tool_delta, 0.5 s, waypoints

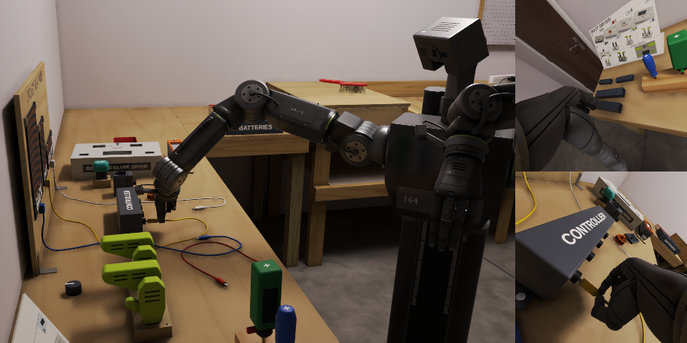R -254 594 1350, -3 100 -1, -27 0 96, 0, tips 14 32 90, 16 46 92, 6 38 53, -9 36 47, -18 35 42. L 299 326 745, 0 100 0, 45 0 89, 81, tips 13 10 103, 18 -89 104, 3 -90 105, -11 -90 102, -24 -88 86. Base. Camera 628, 1 31 95, 100 -3 0

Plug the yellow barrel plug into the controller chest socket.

R511500500500500500500t503513492i503487491r500500500l500500501 L500500500 B500500500
